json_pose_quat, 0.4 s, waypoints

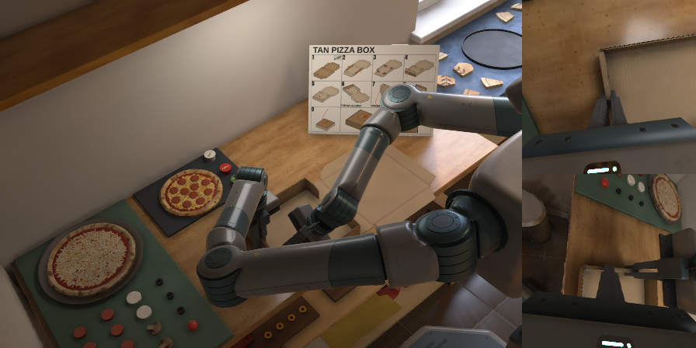R 478 335 68, 43 41 -80, 90 -12 41, 0. L 574 338 26, 0 0 -100, -3 -100 0, 9. Base. Camera -257 834 1279, 59 -38 -71, -61 -79 -9
{"right": {"position": [0.478, 0.335, 0.068], "rotation": [0.000, 0.681, 0.662, 0.312], "gripper": 0.000}, "left": {"position": [0.574, 0.338, 0.026], "rotation": [0.002, -1.000, 0.014, -0.001], "gripper": 0.009}, "base": [0.000, 0.000, 0.000]}

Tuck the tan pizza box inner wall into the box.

{"right": {"position": [0.478, 0.335, 0.054], "rotation": [0.004, 0.682, 0.665, 0.303]}, "left": {"rotation": [0.002, -1.000, 0.014, 0.000], "gripper": 0.030}}
